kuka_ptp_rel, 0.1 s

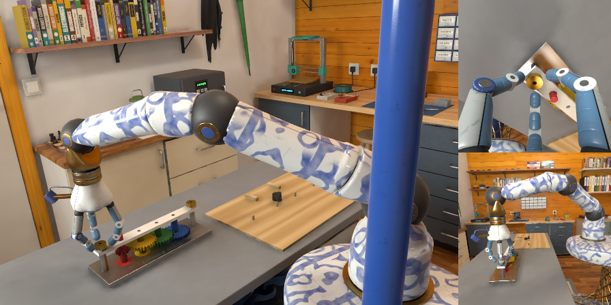R joints -56 58 -23 51 21 74 95, 473 450 98, 0 1 -100, 53 -85 0, 37, tips 0 -25 147, 26 13 147, -22 14 146. Torso joints 506. Base. Camera -392 524 573, 85 -41 -33, -46 -89 -7

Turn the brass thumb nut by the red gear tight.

PTP_REL {A1 0.37, A2 -2.00, A3 -0.26, A4 3.01, A5 -0.22, A6 -0.84, A7 -0.90}
GRIP(44.6)
SET_index({index_x -6.6, index_y -2.1, index_z -1.0})
SET_base({forward 0.3, left 0.2, turn_left -0.01})
